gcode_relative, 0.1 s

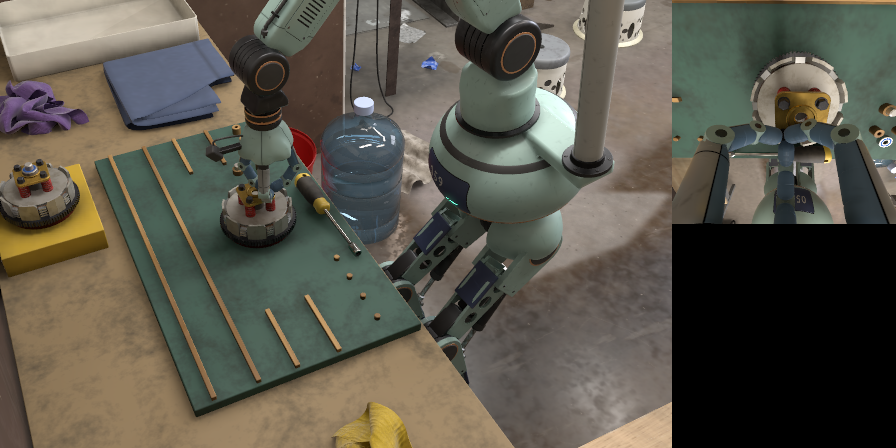R 442 34 105, -1 1 -100, -50 -87 0, 6, tips 0 -11 133, 10 3 134, -8 7 134. Base. Camera 785 989 940, -33 -67 -67, -90 44 0

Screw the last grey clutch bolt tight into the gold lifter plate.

G91 G1 X0.0 Y0.0 Z0.0 A0.0 B0.0 C0.0 S9.9
M100 (thumb) 0.0 -2.1 0.1
M100 (index) 1.9 1.9 0.0
M100 (middle) -2.0 2.0 0.1
